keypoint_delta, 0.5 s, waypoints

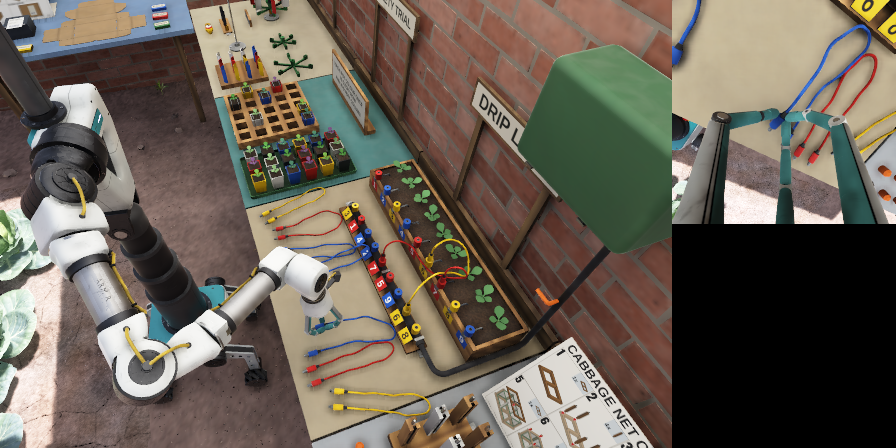R -44 1090 491, 9 100 4, 34 0 -94, 8, tips 0 -15 198, 5 5 197, -5 7 197. Base. Camera 1156, -1 79 62, 100 1 0

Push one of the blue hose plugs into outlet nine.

R550477528630437550629434567t500515495i487490494m510491495 B500500500
